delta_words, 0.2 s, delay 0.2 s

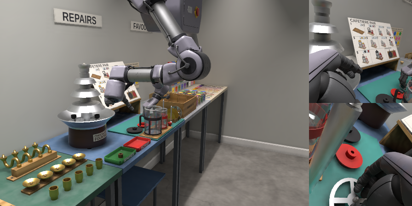R -23 478 1587, 0 100 0, -83 0 -56, 18, tips 15 31 124, 22 64 125, 5 64 125, -11 40 66, -27 38 60. L -139 271 1141, 37 68 63, 69 25 -68, 96, tips 15 11 123, 26 -103 125, 5 -104 125, -16 -104 122, -40 -101 104. Base. Camera 513, 0 23 97, 100 -1 0

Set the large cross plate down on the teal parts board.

R right 0 tipaway 0 close 8t500505500i500497500m500497500r500500501l500500500 L right 0t500500501i500498500m500500500r500500500l500500500 B500500500
